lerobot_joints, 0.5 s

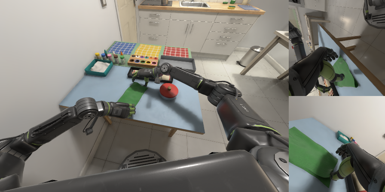R joints 64 32 -72 75 106 -37 -41, 587 -39 35, 11 36 -93, 45 81 37, 71, tips 14 2 123, 21 88 125, 4 88 125, -12 88 122, -27 90 109. L joints 39 46 -57 132 54 -61 -60, 385 62 36, 67 -12 -73, 39 90 21, 63, tips 15 -8 124, 21 -85 125, 4 -86 125, -12 -86 121, -27 -88 109. Torso joints 337. Base. Camera 96 -10 518, 60 -9 -79, -14 -99 0
{"right_j1.pos": 64.1, "right_j2.pos": 32.4, "right_j3.pos": -72.4, "right_j4.pos": 74.7, "right_j5.pos": 106.2, "right_j6.pos": -36.9, "right_j7.pos": -41.1, "right_grip.pos": 74, "right_thumb_x.pos": 14.0, "right_thumb_y.pos": 1.6, "right_thumb_z.pos": 122.7, "right_index_x.pos": 20.8, "right_index_y.pos": 87.6, "right_index_z.pos": 125.1, "right_middle_x.pos": 4.0, "right_middle_y.pos": 87.9, "right_middle_z.pos": 125.5, "right_ring_x.pos": -12.4, "right_ring_y.pos": 87.6, "right_ring_z.pos": 121.7, "right_little_x.pos": -27.4, "right_little_y.pos": 90.0, "right_little_z.pos": 108.9, "left_j1.pos": 39.0, "left_j2.pos": 46.1, "left_j3.pos": -56.6, "left_j4.pos": 131.9, "left_j5.pos": 54.4, "left_j6.pos": -61.4, "left_j7.pos": -60.0, "left_grip.pos": 65, "left_thumb_x.pos": 14.9, "left_thumb_y.pos": -8.0, "left_thumb_z.pos": 124.3, "left_index_x.pos": 21.0, "left_index_y.pos": -85.1, "left_index_z.pos": 125.2, "left_middle_x.pos": 4.4, "left_middle_y.pos": -85.8, "left_middle_z.pos": 125.3, "left_ring_x.pos": -12.2, "left_ring_y.pos": -85.7, "left_ring_z.pos": 121.4, "left_little_x.pos": -27.4, "left_little_y.pos": -87.9, "left_little_z.pos": 109.3, "t1.pos": 337.1, "forward.pos": 0.0, "left.pos": 0.0, "turn_left.pos": 0.0}

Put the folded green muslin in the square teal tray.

{"right_j1.pos": 67.2, "right_j2.pos": 32.5, "right_j3.pos": -76.4, "right_j4.pos": 74.8, "right_j5.pos": 106.3, "right_j6.pos": -36.4, "right_j7.pos": -38.3, "right_grip.pos": 70, "right_thumb_x.pos": 14.8, "right_thumb_y.pos": 6.0, "right_thumb_z.pos": 124.3, "right_index_x.pos": 20.8, "right_index_y.pos": 87.7, "right_index_z.pos": 125.1, "right_middle_x.pos": 4.3, "right_middle_y.pos": 88.0, "right_middle_z.pos": 124.9, "right_ring_x.pos": -12.9, "right_ring_y.pos": 88.3, "right_ring_z.pos": 121.4, "right_little_x.pos": -27.3, "right_little_y.pos": 90.1, "right_little_z.pos": 109.3, "left_j1.pos": 39.0, "left_j2.pos": 46.1, "left_j3.pos": -56.5, "left_j4.pos": 132.4, "left_j5.pos": 54.3, "left_j6.pos": -61.6, "left_j7.pos": -59.5, "left_grip.pos": 65, "left_thumb_x.pos": 14.7, "left_thumb_y.pos": -8.1, "left_thumb_z.pos": 123.7, "left_index_x.pos": 21.1, "left_index_y.pos": -85.2, "left_index_z.pos": 125.2, "left_middle_x.pos": 4.3, "left_middle_y.pos": -86.4, "left_middle_z.pos": 124.8, "left_ring_x.pos": -12.0, "left_ring_y.pos": -85.4, "left_ring_z.pos": 121.2, "left_little_x.pos": -27.4, "left_little_y.pos": -88.1, "left_little_z.pos": 109.3, "t1.pos": 336.7, "forward.pos": 0.1, "left.pos": 0.0, "turn_left.pos": 0.0}
